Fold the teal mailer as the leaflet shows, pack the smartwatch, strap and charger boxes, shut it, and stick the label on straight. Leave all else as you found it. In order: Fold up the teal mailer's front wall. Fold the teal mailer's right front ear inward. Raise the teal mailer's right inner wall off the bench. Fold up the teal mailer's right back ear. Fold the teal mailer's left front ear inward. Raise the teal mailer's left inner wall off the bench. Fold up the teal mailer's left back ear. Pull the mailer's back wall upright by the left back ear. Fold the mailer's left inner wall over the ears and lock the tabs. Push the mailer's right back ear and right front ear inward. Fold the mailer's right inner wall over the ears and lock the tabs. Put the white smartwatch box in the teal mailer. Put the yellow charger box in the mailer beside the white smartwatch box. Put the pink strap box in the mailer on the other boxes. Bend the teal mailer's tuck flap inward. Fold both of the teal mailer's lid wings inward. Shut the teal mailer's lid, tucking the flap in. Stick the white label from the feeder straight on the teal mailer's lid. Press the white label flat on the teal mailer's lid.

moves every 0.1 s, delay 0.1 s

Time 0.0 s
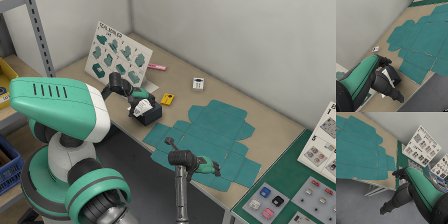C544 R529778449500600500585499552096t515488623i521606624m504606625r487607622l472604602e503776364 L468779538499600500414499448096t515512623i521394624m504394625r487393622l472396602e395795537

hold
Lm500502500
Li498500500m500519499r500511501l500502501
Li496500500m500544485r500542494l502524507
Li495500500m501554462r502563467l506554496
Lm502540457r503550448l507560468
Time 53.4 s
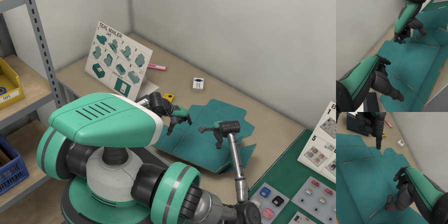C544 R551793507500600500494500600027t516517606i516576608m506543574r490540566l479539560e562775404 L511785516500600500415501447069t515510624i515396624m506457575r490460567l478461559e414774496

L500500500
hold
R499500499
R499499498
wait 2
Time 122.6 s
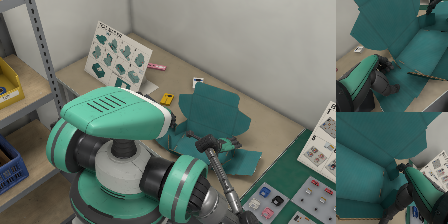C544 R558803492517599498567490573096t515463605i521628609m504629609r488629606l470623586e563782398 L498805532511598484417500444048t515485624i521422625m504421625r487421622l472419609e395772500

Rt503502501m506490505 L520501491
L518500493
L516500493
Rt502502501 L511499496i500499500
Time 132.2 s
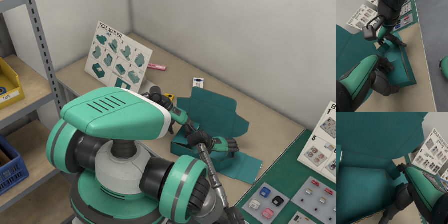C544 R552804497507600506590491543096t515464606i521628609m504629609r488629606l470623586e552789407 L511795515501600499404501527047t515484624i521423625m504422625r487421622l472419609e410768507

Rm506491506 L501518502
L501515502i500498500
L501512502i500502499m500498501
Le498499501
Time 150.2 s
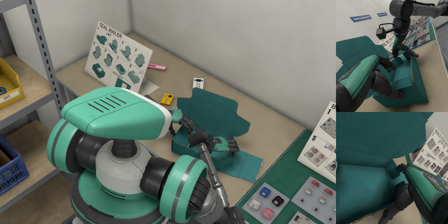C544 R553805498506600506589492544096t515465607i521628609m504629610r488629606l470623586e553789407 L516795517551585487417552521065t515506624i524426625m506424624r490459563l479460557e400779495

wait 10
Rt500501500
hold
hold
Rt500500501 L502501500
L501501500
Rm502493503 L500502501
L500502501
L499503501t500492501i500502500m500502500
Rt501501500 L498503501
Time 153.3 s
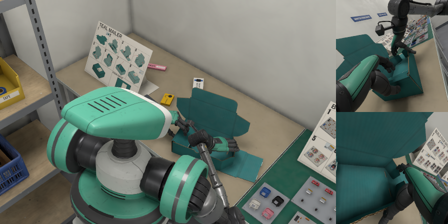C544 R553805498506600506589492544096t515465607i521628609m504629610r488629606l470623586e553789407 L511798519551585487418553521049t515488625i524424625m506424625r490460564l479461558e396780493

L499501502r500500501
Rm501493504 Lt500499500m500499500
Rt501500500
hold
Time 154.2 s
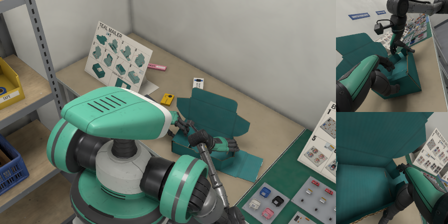C544 R553805498506600506589492544096t515465607i521628609m504629610r488629606l470623586e553788407 L511799519543590488413544522048t515485624i524422626m506421625r490460566l479461559e396778495

L505503500504500516500
L505503500504500517500
L505503499504500517500
L505503499505500517500
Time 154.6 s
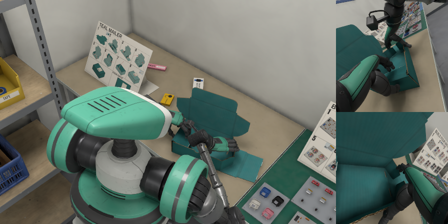C544 R553805498506600506589492544096t515465607i521628609m504629610r488629606l470623586e553788407 L512801518521598494405522524048t515485624i524422626m506421625r490460566l479461559e402773501

L505503500504500516500
L505503500504500515500
L504503500503500512500
L502502500503500509500
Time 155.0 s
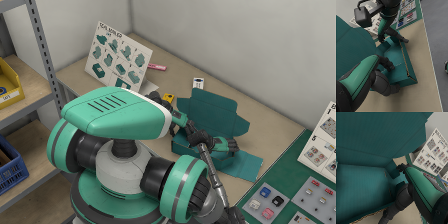C544 R553805498506600506589492544096t515465607i521628609m504629610r488629606l470623586e553788407 L512802518504600498403504525048t515485624i524422626m506421625r490460566l479461559e409769506

Rt499500500
Rt499500500
hold
Rm501493503
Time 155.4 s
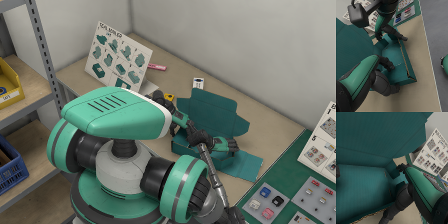C544 R553805498507600506589491544096t514464607i521628609m504629610r488629606l470623586e553788407 L512802518500600500403500525048t515485624i524422626m506421625r490460566l479461559e411768506

Rt501500500 Lm500501500
hold
hold
Rt501501500m501494504 L501500500
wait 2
L500502501500502500500t500495500i500505500m500505500
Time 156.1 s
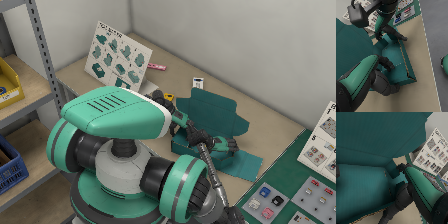C544 R553805498506600506589492545096t515464606i521628609m504629609r488629606l470623586e553788407 L512802518500600500403500525048t515485624i524422626m506422625r490460566l479461559e411768506

L499504501499503500500
L498506502499505500500t499500500i500505500m500499500
Rm501493505 L498508502500507500500t500494499i500502499m500502499
L498508502500507500500t501487498i499505499m500506498r500499498l500500498
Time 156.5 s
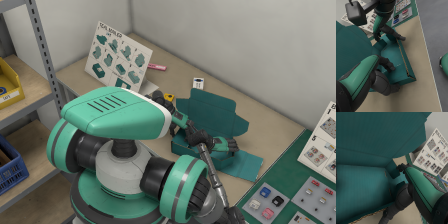C544 R552805498506600506589492545096t515464606i521628609m504629609r488629606l470623586e552788407 L512804519500600499405501531041t515482624i524428625m506424625r490460566l479461559e411768506

L499506501500505501500t501494499i500501499m500504499r500500497
L500503501t500494500i500502500m500504500r500500497l500500498
Rt499500500 Lt500494499i500502500m500504500r500499498
Lt500492499i500503500l501500498
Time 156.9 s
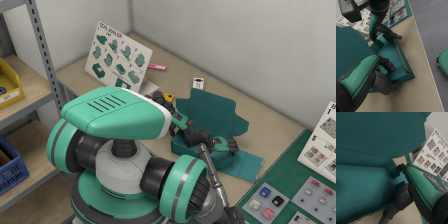C544 R552805498507600506589491544096t515464606i521628609m504629610r488629606l470623586e553788407 L511805519500600499407500536032t515477624i523430625m506429625r490460563l478460557e411768506

Lt500490498i500504499m500505499r500499498
Lt501489498i500504499m500505499l500499498
Rt501500500 L501501500t501488498i499504500m500505499r499500498
L501501501t501487497i499504500m500505499
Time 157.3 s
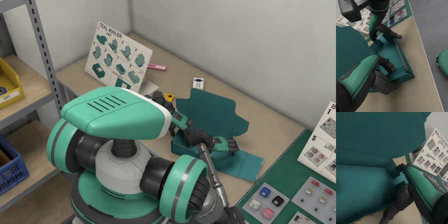C544 R552805498507600506589491544096t514464606i521628609m504629610r488629606l470623586e552788407 L511805519500600500407500536027t515475624i523434624m507431624r490459561l478460555e411768506

Rm500493504 L500502501t501485497i500505500m499506499
L499502502t501484496i500506499m499507498
Rt500499500 L498502502t501483496m499508498
L497502502t501483495i499508498m500510497l501500499
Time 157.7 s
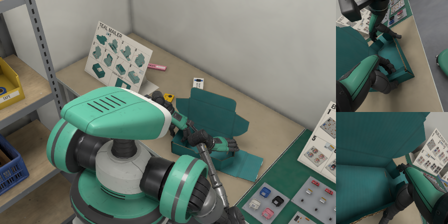C544 R553805498507600506589491545096t515464606i521628609m504629610r488629606l470623586e553788407 L510805519500600499407500536024t515472624i524435625m506432625r490459560l478459555e411768506

L496503502t501482495i499509497r500499499
R500505500t501500500m500492504 L497503502t502482495i499510497m500512496
Rt501501500 L497503502i499511497m499513496
Lt502482494i498512496m499514495r500500499l500500499
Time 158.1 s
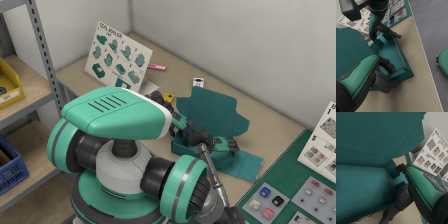C544 R553805498506600506589492545096t515463605i521628609m503628610r488629606l470623586e553788407 L510805519500600499407501536021t515469623i524435625m507432625r490458559l479459554e410769506

hold
Lt502480493i498514496m499516494
Rm502494504 L499503502
L501503501t502483493i499509497m500508497r500499499l500499499
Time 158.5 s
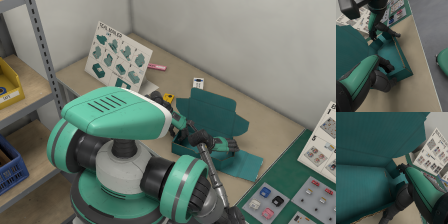C544 R552805498506600506589492544096t515464605i521628609m503627610r488629606l470623586e552788407 L508806520500600499407500535005t515462621i522443623m506441623r490458558l478459553e409769506

Rm503495504 L502504500t502482493i499509497m500508497
Rt500501500m503495503 L502505500t502481493i499509497m500508497r500499499
Lt502479492i499510497m500509497
Lt502477490i498511496m499510496r500500499
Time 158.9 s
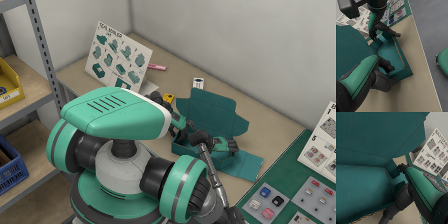C544 R552805497506600506589492544096t514465606i521628609m503628610r488629606l470623586e552788407 L509806520500600500406500535004t515462622i523444623m506442623r490457557l478458552e409769506

Rm503495503 Lt502476490l501500499
Rt500499500 Li498512495m499510495r500499499
Rt501499499m503496503
Lt502477490i499510496m500509496
Rt501500501 L501506501t501484494i499506497m500506498r500500499
Rt501501502m503496502 L501507501t500490497i500504499m500503499
L500508502t500494499i500502500m500501500
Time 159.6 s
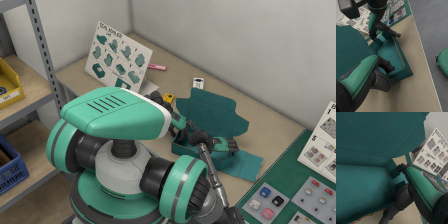C544 R552805497506600506589492544096t515465607i521628609m504628610r488629606l470623586e552788407 L509806520500600500407500536004t515463622i523444623m506443623r490457556l479458551e409769506

L499510502t500496499i500501500m500500501
L497510503t500498500i499500500m500499501
Rm503497503 L497508503t500499500
L496508503i500502499m500501499
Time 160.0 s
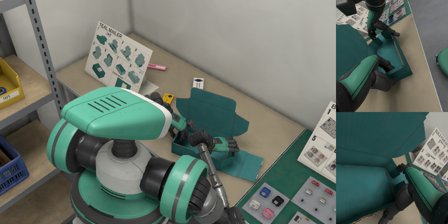C544 R553805497506600506589492544096t515465608i521628609m504628610r488629606l470623586e552788407 L509808520500600500407500536007t514464623i523443624m506441625r490457556l479458551e409769506

L495510504t500499500i500502500m500502500r500501501l500500501
L495510504m500501500r500501502
L495511504499499501500l500501502
R499505502498499502500m502496502 L495511504t501499500i500501500r500501503
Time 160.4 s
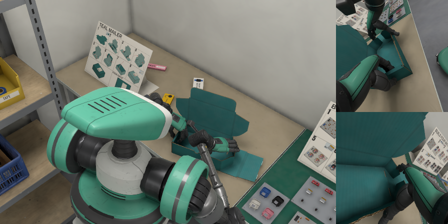C544 R553805497506600506589492544096t515465608i521628609m505629610r488629606l470623586e552788407 L508808520501600501407501536007t514464623i523442625m506440625r490457556l478459552e408769505

Ll501501502
Rm501496502 Li500501500
Rm501496503
Lr500501502
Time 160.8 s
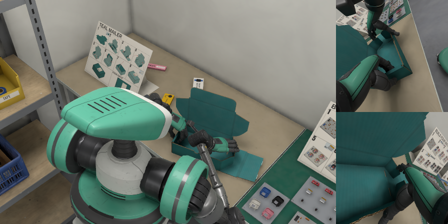C544 R553805497506600506589492544096t515465608i521628609m504629609r488629606l470623586e552788407 L508808520502600501407501536008t515463623i523441626m506440625r490458558l478460554e408769505

Ll500500501
Lr500501502
R500504502
hold
Rm502495504 L495513504r500501502
L495514504
L495515504
L495516504
L495517504r500501503
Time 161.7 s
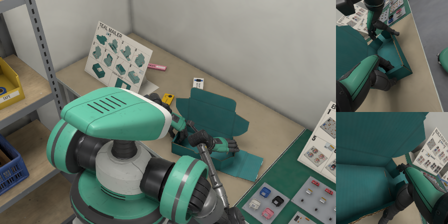C544 R553805497506600506589492544096t515465608i521628609m504629610r488629606l470623586e552788407 L508808520502600502407502536008t515463623i523442626m506440625r490458558l478460554e408770505

Li500501499
Rm501494503
hold
Rm501494502 Li500502500
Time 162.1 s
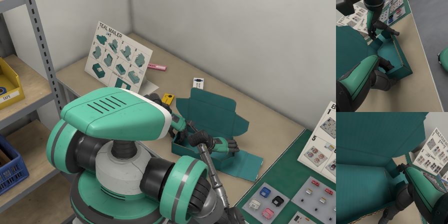C544 R553805497506600506589492544096t515465608i521628609m504629610r488629606l470623586e552788407 L508808520503600502407502536008t515463623i524441625m506440625r490458558l478460554e408770505

L495516504
hold
Rm501495503 Lm500503499
Lt501493498i499504498m500505498
Lt502483494i498509496m500510496
Lt504473487i497515494m499515493r500500501l501500499
Lt504472486i497515494m499515492r500499500l500499498
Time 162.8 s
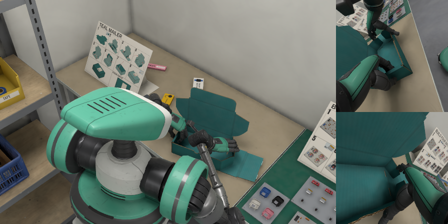C544 R553805497506600506589492545096t515465608i521628609m504628609r488629606l470623586e552788407 L508808520503600502407502536004t515461623i523443625m507441625r490458557l478460554e408770505

Lt504472486i497515494m499515492r500499499
Ll500499498
Rm500495504
Lm497514493r500501500
hold
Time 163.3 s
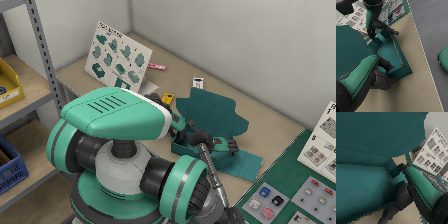C544 R553805497506600506589492545096t515465608i521628609m504629610r488629606l470623586e552788407 L508808520502600502407501537003t515461623i523444625m508442624r490456556l478458551e408770505

hold
L495514503t502482493i499509497m499509496
L496512503t500497499i500502499m500502499r500500501
L498509502t500501500i500499500m501499500
